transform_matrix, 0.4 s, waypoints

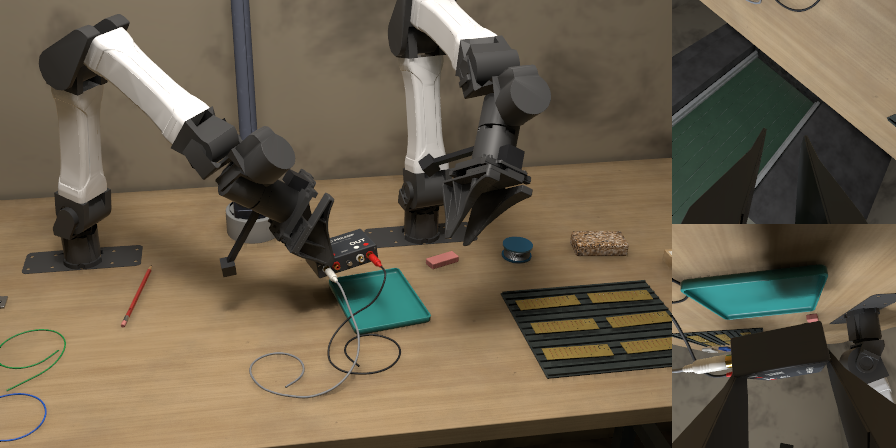R 252 91 98, -13 81 -57, -97 -21 -8, 65. L 381 270 188, 65 -32 -69, -10 86 -49, 30. Camera 1382 -46 789, -86 12 -49, 14 99 0
right matrix: 0.185 -0.974 -0.130 0.252 -0.544 -0.211 0.812 0.091 -0.818 -0.079 -0.569 0.098; gripper: 0.065
left matrix: -0.758 -0.096 0.646 0.381 -0.385 0.865 -0.323 0.270 -0.527 -0.493 -0.692 0.188; gripper: 0.030

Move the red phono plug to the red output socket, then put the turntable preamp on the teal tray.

right matrix: 0.094 -0.991 -0.094 0.251 -0.632 -0.132 0.764 0.113 -0.769 -0.012 -0.639 0.068; gripper: 0.055
left matrix: -0.721 -0.112 0.684 0.391 -0.394 0.878 -0.272 0.282 -0.570 -0.466 -0.677 0.190
